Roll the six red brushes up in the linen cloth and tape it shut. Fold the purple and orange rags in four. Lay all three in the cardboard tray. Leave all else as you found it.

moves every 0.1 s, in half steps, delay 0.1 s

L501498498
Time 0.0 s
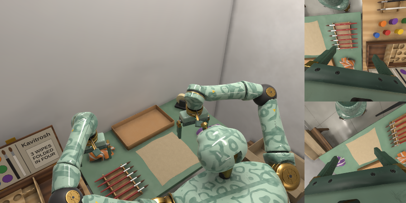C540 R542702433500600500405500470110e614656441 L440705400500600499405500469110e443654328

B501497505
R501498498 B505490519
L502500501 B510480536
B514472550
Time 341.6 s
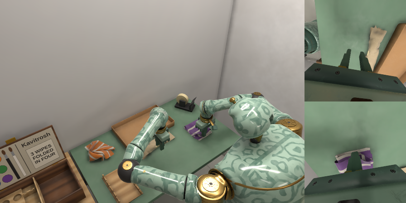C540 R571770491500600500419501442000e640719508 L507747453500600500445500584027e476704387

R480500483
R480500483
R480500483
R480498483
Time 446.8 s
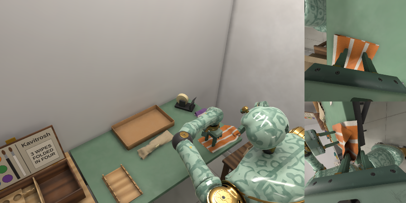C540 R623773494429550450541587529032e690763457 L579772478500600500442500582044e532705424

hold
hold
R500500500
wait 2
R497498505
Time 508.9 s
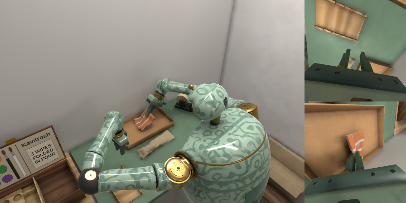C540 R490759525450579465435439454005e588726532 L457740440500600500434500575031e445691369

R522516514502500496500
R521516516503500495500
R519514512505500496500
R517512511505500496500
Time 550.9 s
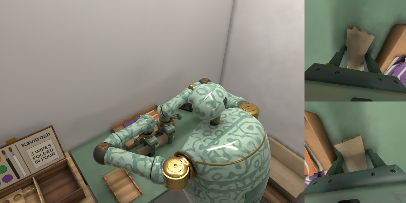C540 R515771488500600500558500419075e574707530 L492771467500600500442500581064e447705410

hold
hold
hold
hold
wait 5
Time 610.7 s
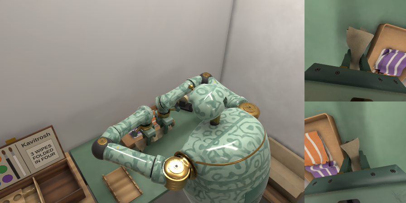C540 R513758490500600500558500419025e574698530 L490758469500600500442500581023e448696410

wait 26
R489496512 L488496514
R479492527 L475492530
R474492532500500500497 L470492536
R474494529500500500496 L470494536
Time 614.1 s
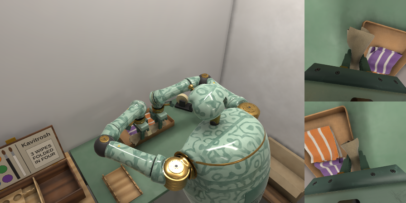C540 R504758501500600499558499419023e571700528 L479758481500600500442500582022e450698415

R479512523502500501500 L474512529
R484516517 L482516522502500501508
R494522508 L492522511
R497524501 L496524503
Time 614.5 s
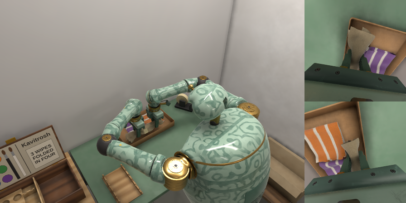C540 R500761505500600500558500419022e569703527 L474761487500600500442500582022e451701418

R501526498 L500526500
R502526496 L501524498
R502520496 L504520497
R502516496 L505518496
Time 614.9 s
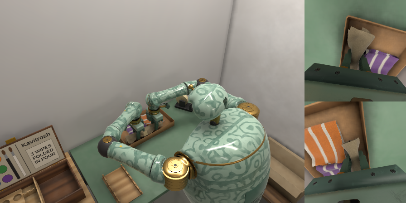C540 R500767505500600500558500419022e569707527 L474767487500600500442500582022e451705418

R501516498 L502516496
R501514498 L502514496
R501508498 L502508496
hold
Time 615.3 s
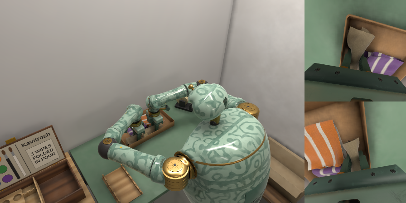C540 R500770505500600500558500419023e569708527 L475771486500600500442500582022e451706418

hold
hold
hold
hold
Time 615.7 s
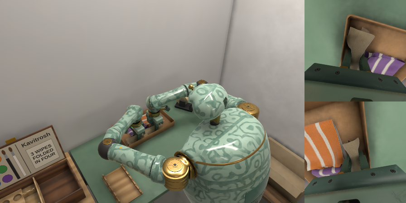C540 R500770505500600500558500419023e569708527 L475771486500600500442500582022e451706418

R503500499500500500513 L500500500500500500510
hold
R500500500
hold
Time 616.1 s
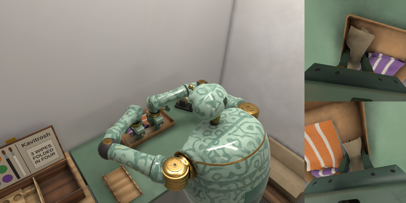C540 R500771505500600500558500419036e569709527 L475771486500600500442500582032e451707418

hold
hold
hold
hold
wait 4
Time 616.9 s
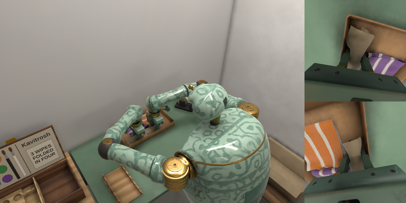C540 R500771505500600500558500419036e569709527 L475771486500600500442500582032e451707418

hold
hold
hold
hold
hold
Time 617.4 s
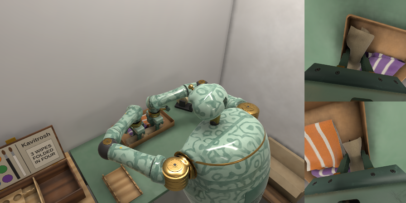C540 R500771505500600500558500419036e569709527 L475771486500600500442500582032e451707418

hold
hold
hold
hold
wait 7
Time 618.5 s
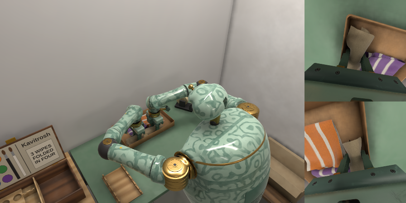C540 R500771505500600500558500419036e569709527 L475771486500600500442500582032e451707418

hold
hold
hold
hold
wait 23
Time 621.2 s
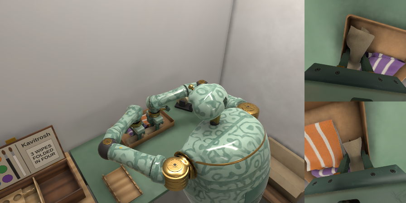C540 R500771505500600500558500419036e569709527 L475771486500600500442500582032e451707418

hold
R500492500500500500503 L502492501500500500503
R500484500500500500504 L500484500500500500504
R500480500 L500480500
R500480500500500500503 L500482500500500500507
R500480500 L500480500
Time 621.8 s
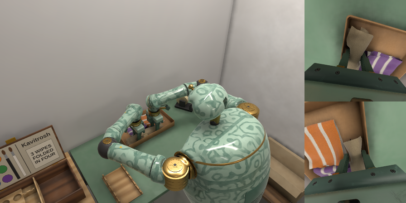C540 R500768505500600500558500419043e569706527 L475768486500600500442500582032e451705418

R502478501500500500503 L500478500500500500509
R502474501 L500474500
R502470501500500500503 L500470500500500500504
R504468500 L499468497
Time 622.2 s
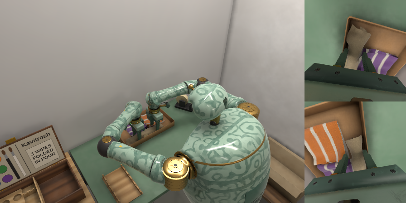C540 R500762506500600500558500419049e569703527 L474763487500600500442500582047e451701418

R509464500500500500505 L499464493500500500506
R520454501 L495454484
R531446501500500500505 L492446473500500500506
R537442499 L492442469
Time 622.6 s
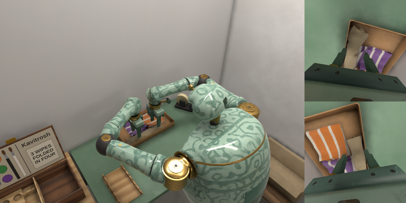C540 R503754506499600500558500419059e573696529 L473754484500600500442500582059e449695414

R538442500501500498506 L492440469500500500505
R540440501 L490440468
R537444499 L492446469
R523466499 L495466479
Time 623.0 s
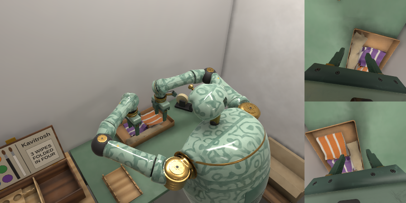C540 R511741506500600500558501419065e580687531 L471741477500600501442499582064e448688407

R509488500
hold
L500500500
R506496497500502500509 L504496493500500500510
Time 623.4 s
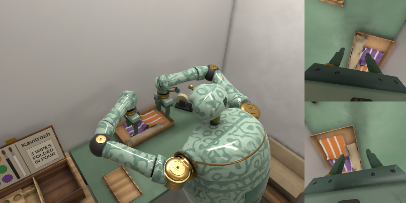C540 R513738506500600500558500419065e581686532 L471739476500600500442500582064e448687406

R533490488500506500500 L509488469500494500500
R563482479500510500509 L519482442498488499509
R576476475500514500500 L525476427498486499500
R579476474500514500509e562476512 L525474427500486500509
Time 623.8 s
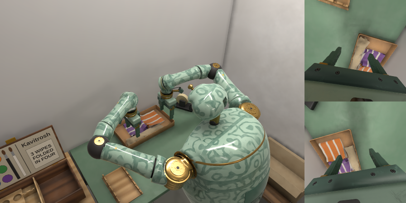C540 R522736503499600500554501416083e590682534 L473736468500600500438500578082e446684398

R578478475498514499500e559480508 L522476428500486500500
R578478475499514497509 L522478428498486499510
R579476474499514497500 L525478427498488499500
R579476474499514497509 L525476427498488499509
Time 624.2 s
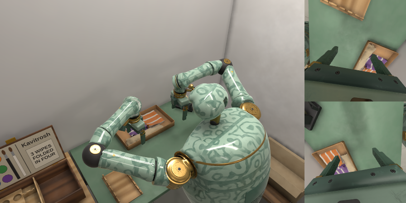C540 R539731498499600500544501410101e603677535 L478731452500600501430500571101e446679385

R576476475499514497500 L525476427498486499500
R571480476499512497500 L522478432497486501500
R547488484500508500500 L513486457
L506496485498498499500
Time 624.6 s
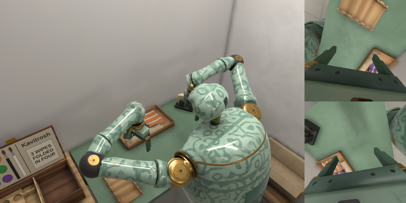C540 R554726493499600500536500407110e615672534 L483726438499600501423499564110e447677374

hold
R499500502499500497500
L501498498
R501498498
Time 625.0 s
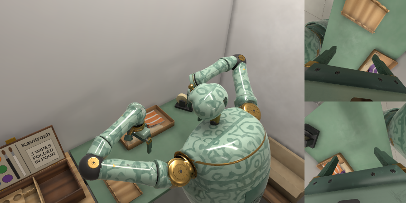C540 R555726493500600500535500406110e615672534 L483726437500600500423500564110e447677374

hold
hold
hold
hold
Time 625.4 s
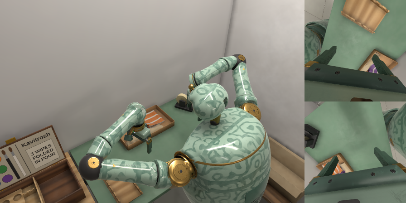C540 R555726493500600500535500406110e614672534 L483726437500600500423500564110e447677374

hold
hold
hold
hold
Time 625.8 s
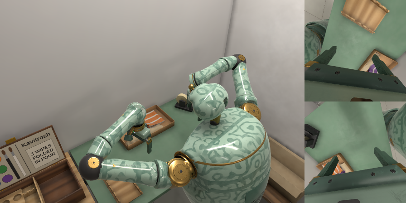C540 R555726493500600500535500406110e614672534 L483726437500600500423500564110e447677374

hold
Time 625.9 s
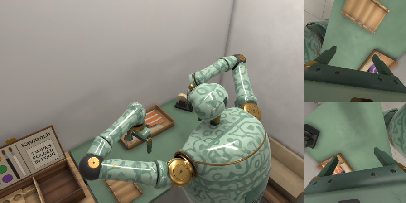C540 R555726493500600500535500406110e614672534 L483726437500600500423500564110e447677374

hold
hold
hold
hold
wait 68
done
